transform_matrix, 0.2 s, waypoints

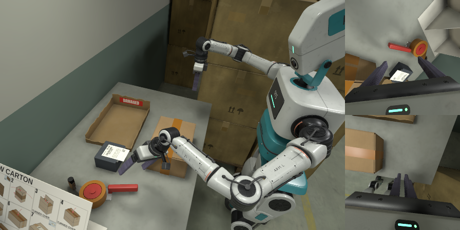R 498 -246 267, 0 0 -100, 1 -100 0, 12. L 662 314 151, 51 5 -86, 58 72 39, 110. Base. Camera 449 847 911, 11 -77 -62, -97 -22 10
right matrix: 1.000 0.009 0.000 0.498 0.009 -1.000 0.000 -0.246 0.000 0.000 -1.000 0.267; gripper: 0.012
left matrix: -0.633 0.578 0.514 0.662 0.696 0.716 0.053 0.314 -0.337 0.392 -0.856 0.151; gripper: 0.110
base: 0.000 0.000 0.000

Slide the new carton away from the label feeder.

right matrix: 1.000 0.009 0.001 0.498 0.009 -1.000 0.000 -0.246 0.001 0.000 -1.000 0.266
left matrix: -0.809 0.381 0.447 0.643 0.434 0.901 0.018 0.303 -0.396 0.209 -0.894 0.156
base: 0.001 0.000 0.000
